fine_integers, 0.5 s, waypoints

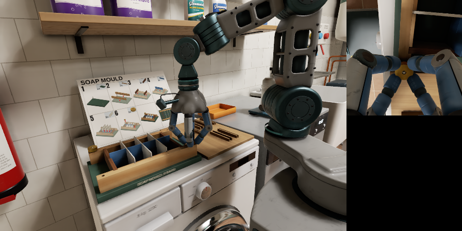R 395 115 79, 0 0 -100, 68 -74 0, 21, tips 0 -20 156, 20 0 156, 0 20 156, -20 0 156. Base. Camera 7 466 327, 76 -57 -30, -61 -79 -7
39536,11515,7851,29237,11413,17,2147,0,-2047,15592,2010,0,15609,0,2000,15631,-2038,0,15608,0,0,0

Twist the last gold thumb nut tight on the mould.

39515,11519,8067,29316,11218,32,3153,0,-2523,15648,2481,0,15646,0,2479,15670,-2525,0,15642,2,0,2
